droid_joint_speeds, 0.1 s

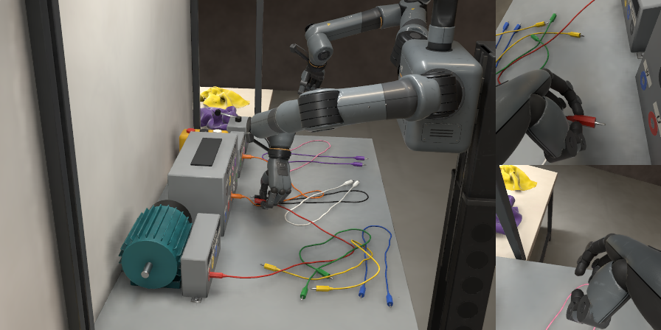R joints 99 121 -110 123 -114 81 -42, 410 -471 204, 36 6 -93, -29 -94 -17, 10, tips 17 28 108, 26 64 109, 6 44 75, -13 40 67. L joints 81 43 -95 93 -104 88 13, 496 114 56, 37 -11 -92, 43 -86 28, 0, tips 14 -34 108, 25 -55 109, 6 -45 62, -14 -44 56. Torso joints 728. Base. Camera 388 1640 847, 9 -91 -40, -99 -11 1

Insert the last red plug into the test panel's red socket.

[0.00, 0.01, 0.01, 0.02, 0.00, 0.01, 0.00, 0.90, 0.000, 0.000, 0.000, 0.000, 0.000, 0.000, 0.000, 0.000, 0.000, 0.000, 0.000, 0.000, -0.05, -0.07, 0.03, -0.22, 0.07, 0.02, 0.09, 0.99, 0.000, 0.000, 0.000, 0.000, 0.000, 0.000, 0.000, 0.000, 0.000, 0.000, 0.000, 0.000, 0.000, 0.000, 0.000, 0.00]
